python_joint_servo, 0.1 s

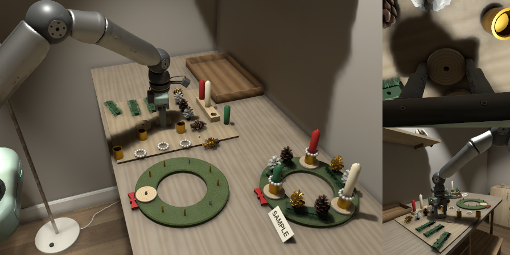R joints -16 46 7 82 -6 52 36, 611 213 909, 1 0 -100, -20 -98 0, 54. Torso joints 539. Camera 387 -767 1572, 26 78 -57, 94 -33 -1
arm.servo_j([-0.281, 0.810, 0.120, 1.427, -0.112, 0.904, 0.636])
arm.gripper.move(0.054)
torso.move(0.539)

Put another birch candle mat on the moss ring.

arm.servo_j([-0.281, 0.804, 0.120, 1.426, -0.112, 0.911, 0.635])
arm.gripper.move(0.049)
